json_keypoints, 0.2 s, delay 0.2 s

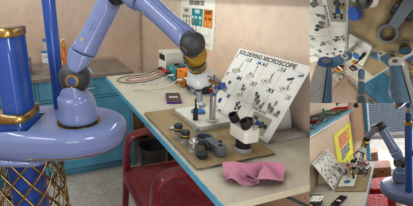R 520 -33 161, 22 54 -81, -93 -13 -34, 52, tips 0 -34 147, 30 17 146, -29 17 147. Base. Camera 397 -1118 507, -4 95 -32, 100 4 -1
{"arm": {"points": [493.7, -98.2, 258.6, 553.7, -28.4, 173.7, 487.1, -38.0, 149.0], "thumb": [0.0, -34.0, 146.5], "index": [29.7, 16.9, 146.4], "middle": [-28.9, 16.8, 146.9]}, "base": [0.0, 0.0, 0.000]}

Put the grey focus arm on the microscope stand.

{"arm": {"points": [534.3, -158.6, 272.6, 575.5, -101.2, 169.2, 518.1, -139.6, 149.9], "thumb": [0.0, -34.2, 146.5], "index": [29.0, 16.3, 146.3], "middle": [-28.2, 16.7, 146.8]}, "base": [0.0, 0.1, 0.000]}
